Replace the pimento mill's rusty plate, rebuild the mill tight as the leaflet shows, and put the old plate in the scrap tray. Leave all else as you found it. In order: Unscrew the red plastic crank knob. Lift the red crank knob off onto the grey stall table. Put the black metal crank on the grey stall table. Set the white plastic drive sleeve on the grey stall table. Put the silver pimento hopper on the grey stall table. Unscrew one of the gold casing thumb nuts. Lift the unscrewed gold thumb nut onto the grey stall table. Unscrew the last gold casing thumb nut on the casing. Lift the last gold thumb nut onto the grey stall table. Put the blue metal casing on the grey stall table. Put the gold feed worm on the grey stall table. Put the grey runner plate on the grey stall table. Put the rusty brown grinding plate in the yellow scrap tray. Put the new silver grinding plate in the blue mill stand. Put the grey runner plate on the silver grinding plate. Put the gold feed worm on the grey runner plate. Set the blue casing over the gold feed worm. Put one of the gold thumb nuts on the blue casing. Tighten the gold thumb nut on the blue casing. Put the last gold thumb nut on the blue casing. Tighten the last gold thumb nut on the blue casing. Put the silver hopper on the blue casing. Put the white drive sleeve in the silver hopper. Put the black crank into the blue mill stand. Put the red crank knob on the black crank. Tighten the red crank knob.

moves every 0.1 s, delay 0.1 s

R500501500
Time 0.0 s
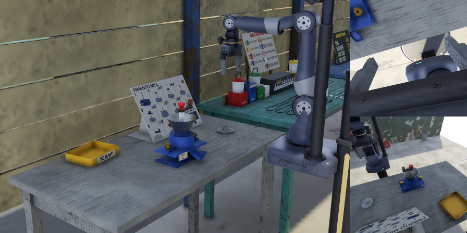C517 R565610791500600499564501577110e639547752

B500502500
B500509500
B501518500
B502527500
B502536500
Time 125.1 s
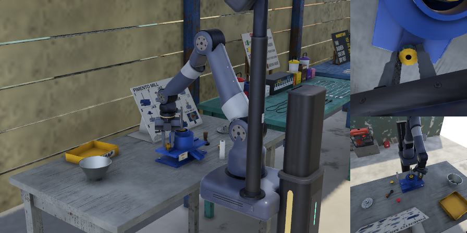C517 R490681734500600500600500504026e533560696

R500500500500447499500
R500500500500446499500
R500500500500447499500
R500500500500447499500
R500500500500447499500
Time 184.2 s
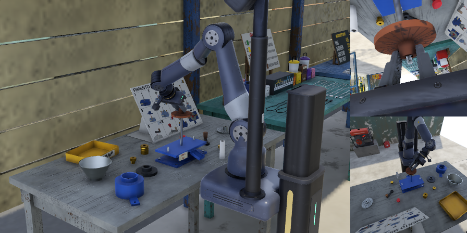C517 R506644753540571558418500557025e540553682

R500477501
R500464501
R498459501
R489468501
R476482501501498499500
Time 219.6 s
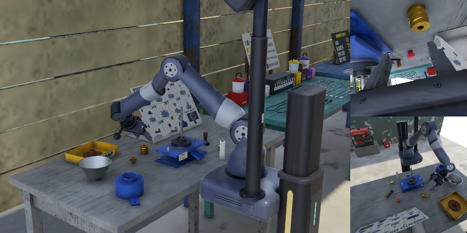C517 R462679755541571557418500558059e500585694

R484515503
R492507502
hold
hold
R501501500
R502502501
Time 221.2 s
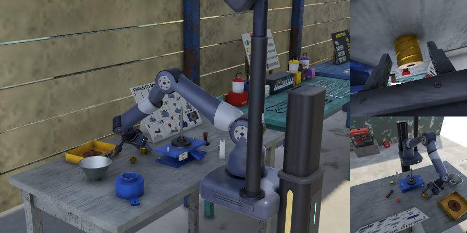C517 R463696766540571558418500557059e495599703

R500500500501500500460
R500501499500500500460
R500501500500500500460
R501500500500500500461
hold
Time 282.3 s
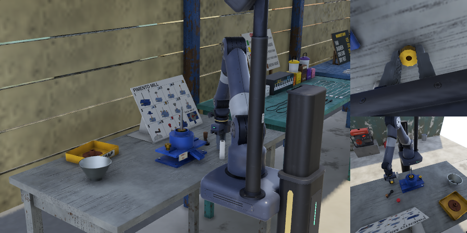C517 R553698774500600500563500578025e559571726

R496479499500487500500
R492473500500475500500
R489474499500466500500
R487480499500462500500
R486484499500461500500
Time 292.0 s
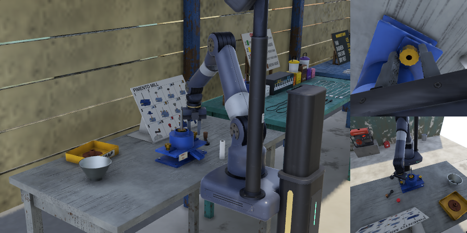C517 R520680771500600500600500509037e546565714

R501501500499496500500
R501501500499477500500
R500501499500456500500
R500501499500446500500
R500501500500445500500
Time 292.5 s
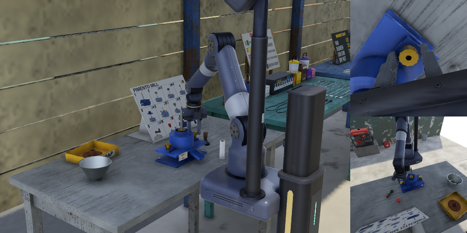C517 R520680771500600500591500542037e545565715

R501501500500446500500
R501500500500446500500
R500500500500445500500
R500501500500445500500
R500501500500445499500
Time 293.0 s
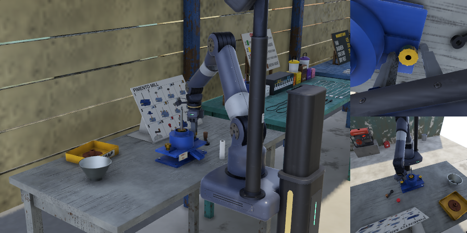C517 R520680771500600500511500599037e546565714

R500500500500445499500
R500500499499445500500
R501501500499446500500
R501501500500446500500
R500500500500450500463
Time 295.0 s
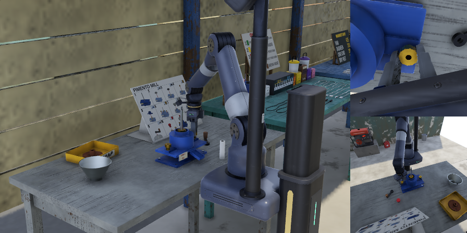C517 R520680771500600499535501594027e546566715

R500501500501554499500
R500501500501554499500
R500501500501551499500
R500501500501532499500
R500501500501511499500
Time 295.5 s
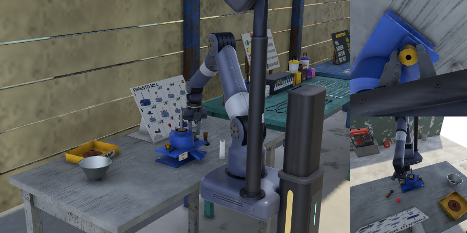C517 R520680771499600499598501519027e546565715

hold
hold
R500501500501499499510
hold
hold
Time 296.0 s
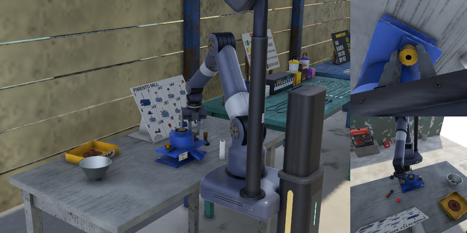C517 R520680771499600500600501509030e546565715

hold
R501500500500496500500
R501500500500477500500
R500501500500457500500
R500501500500448500500
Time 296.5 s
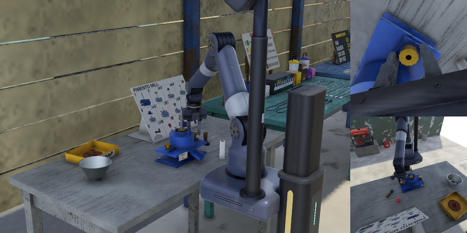C517 R520680771500600500597500524037e546565714

R500501500499445500500
R501500500499445499500
R500501500500446500500
R500501499500445500500
R501501499500445500500
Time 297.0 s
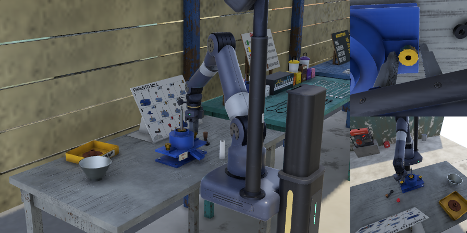C517 R520680771500600500531500595037e545566715

R500500500500445500500
R500500500500445500500
R500500500500446500500
R500501500500446500500
R500501500500446500500
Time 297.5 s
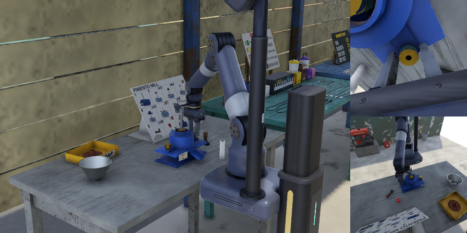C517 R520680771500600500434500575037e545565714

R501501500500450500463
R501500500500468500500
R500500500500488500500
hold
R500500499500504500500
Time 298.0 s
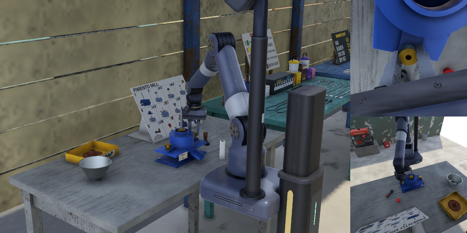C517 R520680771500600500401500515025e546565715

R500500499500523500500
R500500499500544500500
R500500499500554500500
R500500500500555500500
R500500500500555500500
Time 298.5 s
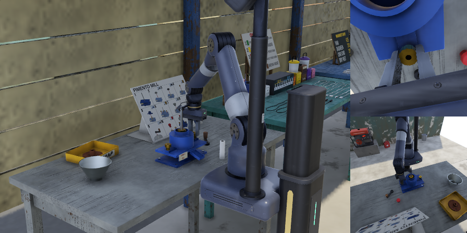C517 R520680771500600500423500564025e545565715

R500500500501556500500
R500500500501555500500
R500500500501554500500
R500500500501555500500
R500500500501555500500
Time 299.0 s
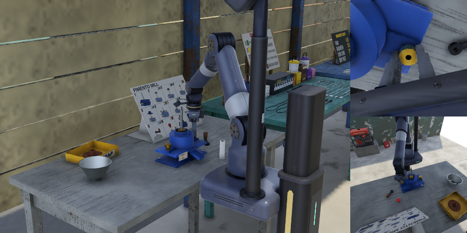C517 R521680771500600500516500599025e545566715

R500500500501555500500
R500500500501554500500
R500500500501555500500
R500500500501551500500
R500500500501532499500
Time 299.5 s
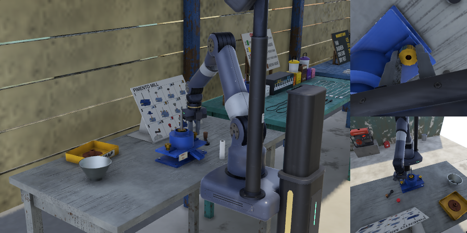C517 R520680771500600499593501537025e546566715

R500500500501512499500
hold
hold
R500500500500500499512
hold
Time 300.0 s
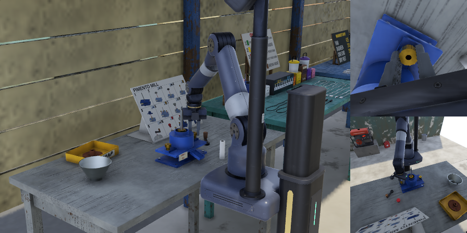C517 R520680771499600499600501509025e546565715

hold
hold
R501501500501496500500
R501501500500477500500
R500501500500456500500
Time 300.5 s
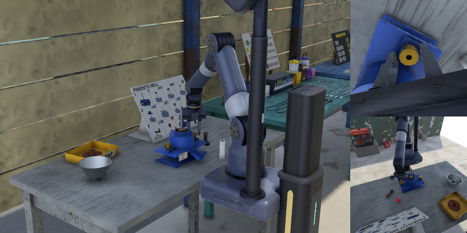C517 R520680771500600500599500511037e545565715

R500501500500447500500
R500501499500445500500
R501500500499445500500
R501500500499445500500
R500501500500445500500
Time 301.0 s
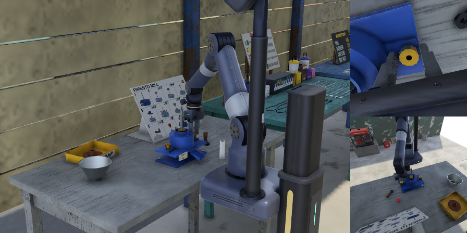C517 R520680771500600500550500587037e545566715

R500501499500446500500
R500501500500445500500
R500500500500446500500
R500500500500446500500
R500500500500445500500
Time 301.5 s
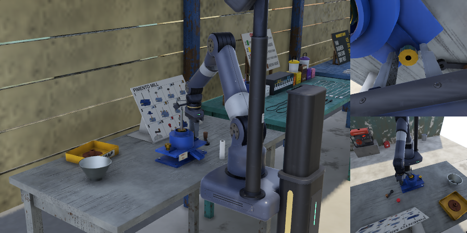C517 R520680771500600500451500587037e545566715

R501501500500445500500
R501501500500449500463
R500501500500469500500
R500500499500489500500
hold
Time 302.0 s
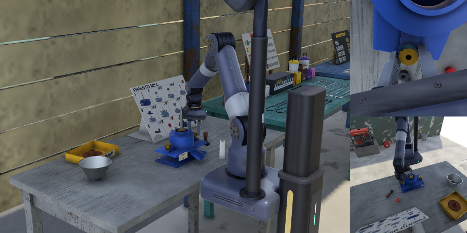C517 R520680771500600500401500517027e545566715

R500500499500504500500
R500500499500523500500
R500501499500544500500
R500501499500553500500
R500501499501556500500
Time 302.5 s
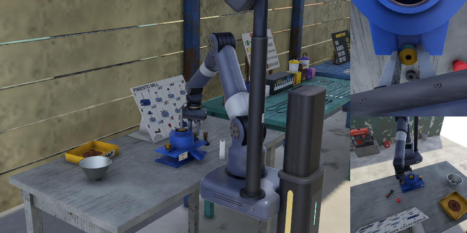C517 R520680771500600500411500546026e545566715

R500501500501555500500
R500501500501556500500
R500501500501556500500
R500501500501555500500
R499501500501555500500
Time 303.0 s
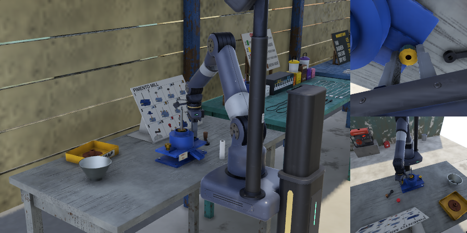C517 R521680771500600499495501600026e545566715

R499501500501555500500
R500501500501554500500
R500501500501554500500
R500501500501555499500
R500501500501552499500
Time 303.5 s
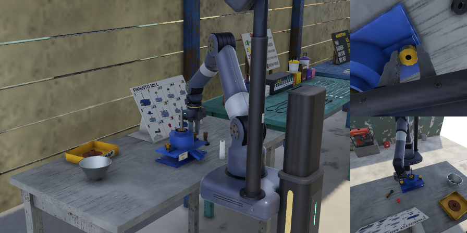C517 R520681771499600499583501556026e546566715

R500501500501532499500
R500500500501511499500
hold
hold
R500500500500500499511
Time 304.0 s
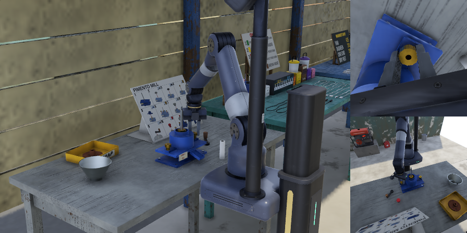C517 R520681771499600499600501509026e546566715

hold
hold
R500501500
R501501500500496500500
R501501500500477500500
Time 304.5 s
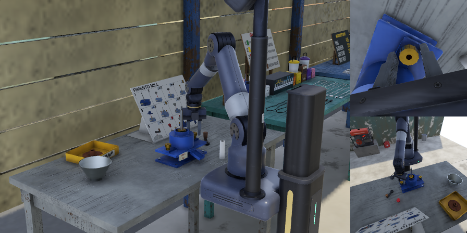C517 R520680771500600499600500509037e545566715

R501501500500457500500
R500501500500447500500
R500501500500445500500
R500500500500445500500
R500500499500446500500
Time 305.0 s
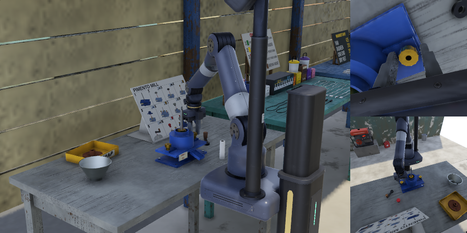C517 R520681771500600500566500575037e545566715

R500501499500446500500
R500501500500446500500
R501500500500445499500
R501500500500446499500
R500501500500445500500
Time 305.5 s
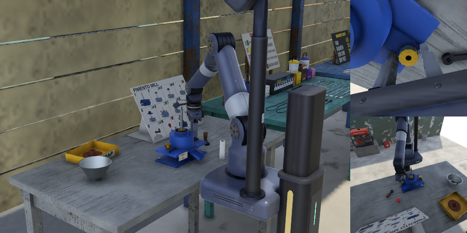C517 R520681771500600500470500595037e545566715

R500501500499446500500
R501501500499445500500
R500500500500449500463
R500500500500469500500
R500501499500488500500
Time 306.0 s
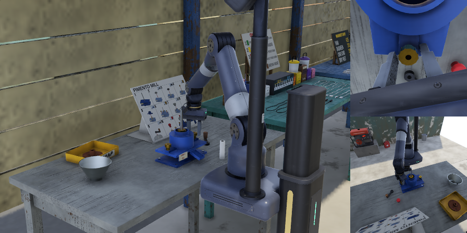C517 R520681771500600500403500525037e545566715

hold
R500501500
hold
R500501500501504500500
R500501500501523500500
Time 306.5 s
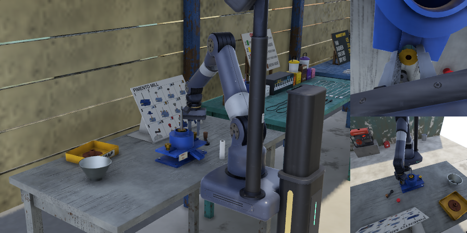C517 R520680771500600500401500516027e545566715

R500501500501544500500
R500501500501553500500
R500501500501554500500
R500501500501555500500
R500501500501554500500
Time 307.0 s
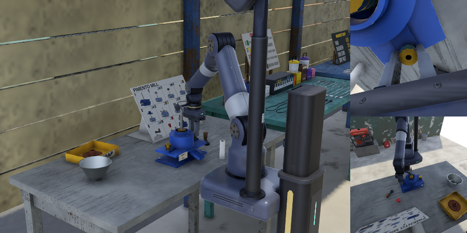C517 R520680771500600499446501584027e545566715

R500501500501555500500
R500501500501555500500
R500501500501555499500
R500501500501554499500
R500501500501555499500
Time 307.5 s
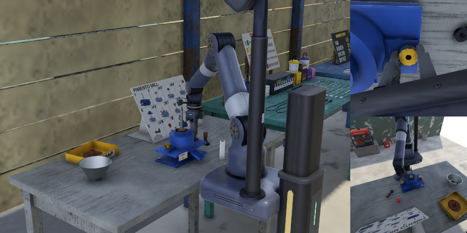C517 R520681771500600499545501589027e546566715

R500501500501555499500
R500501500501555499500
R500501500501552499500
R500501500501532499500
hold
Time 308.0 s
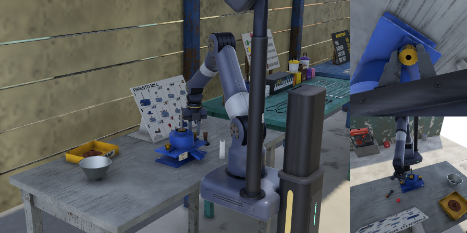C517 R520681771499600499599501513027e546566715

hold
R500501500501500499500
R500501500501500499510
hold
hold
hold
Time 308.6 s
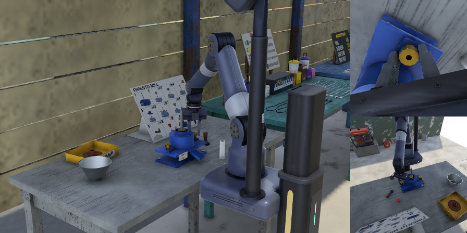C517 R520681771499600500600501509037e546566715

R501501500500496500500
R501501500500477500500
R500500500500457500500
R500500500500448500500
R500500500500446499500
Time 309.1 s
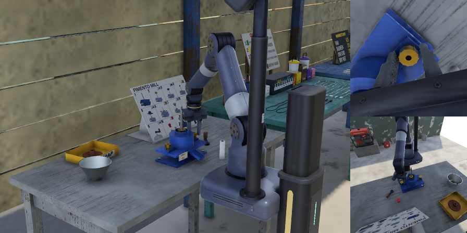C517 R520681771500600500591500542037e545566715

R501501500500446499500
R500501499500445500500
R501501500499446500500
R500500500500446500500
R500501500500445500500
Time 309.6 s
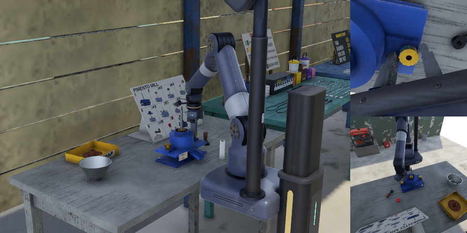C517 R520681771500600500511500599037e545566715

R500501499500445500500
R500501500500446500500
R501500500500446500500
R501500500500446499500
R500500499500449499463
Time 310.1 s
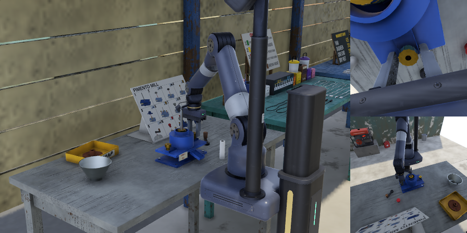C517 R520681771500600500420500560037e545566715

R500501500500468500500
R500501500500489500500
hold
hold
hold
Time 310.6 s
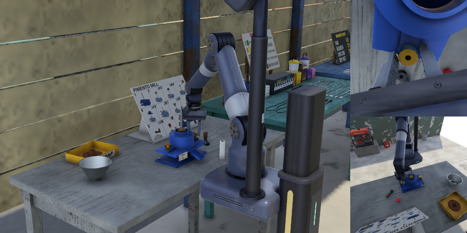C517 R520681771500600500401500515033e545566715

hold
hold
R500500500500504501500
R500500500500523501500
R500500500500543501500
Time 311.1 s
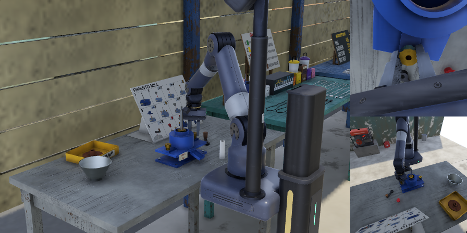C517 R520681771501600500402500522025e545566715

R500500500500553501500
R500500500501555501500
R500500500501555501500
R500500500501555501500
R500500500501555500500
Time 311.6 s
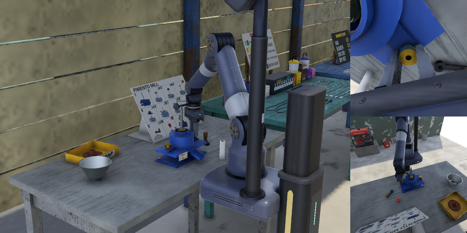C517 R520681771501600500465501594025e545566715

R500500500501554500500
R500500500501554500500
R500500500501555500500
R500501500501555500500
R500501500502554500500
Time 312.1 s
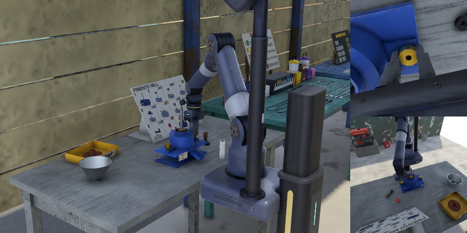C517 R520681771500600499563501578025e545566715

R500500500502554500500
R500500500501552499500
R500500500501531499500
R500500500501511499500
R500500500501502499500
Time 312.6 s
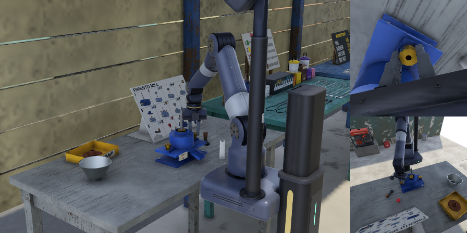C517 R520681771499600499599501510025e546566715

hold
hold
R500500500501500499512
hold
hold
hold
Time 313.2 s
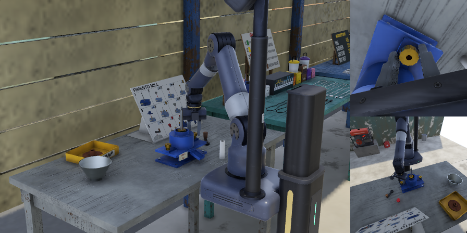C517 R520681771500600500600500509037e545566715

R501501500500496500500
R501501500500477500500
R501501500500456500500
R500501499500447500500
R500500499500446500500
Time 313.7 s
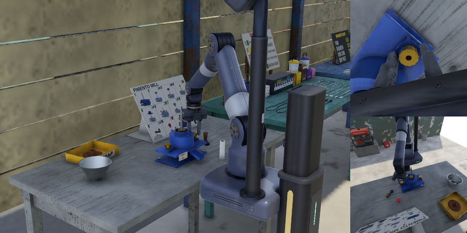C517 R520681771500600500591500542037e545566715

R500500500499446500500
R500501500499446499500
R500501500500445500500
R500501500500446500500
R501500500500446500500
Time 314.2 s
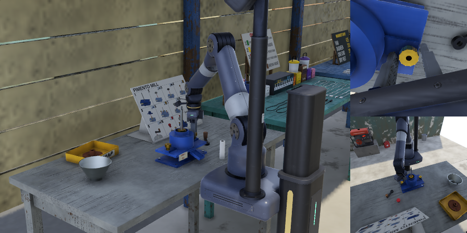C517 R520681771500600500510500599037e545566715

R501500500500445500500
R501501500500446500500
R500501500500445500500
R500501499500445500500
R500500499500450500463
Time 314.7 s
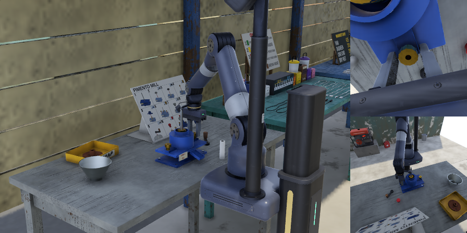C517 R520681772500600500420500560037e545566715

R500500500500468500500
R500500500500489500500
hold
R500501500500504500500
R500501500500523500500
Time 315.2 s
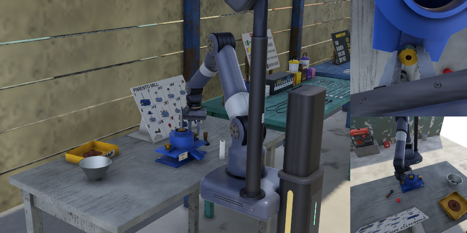C517 R520681771500600500401500515026e545566715

R500501500500544500500
R500501500500553500500
R500501500500554500500
R500501500501555500500
R500501500501554500500
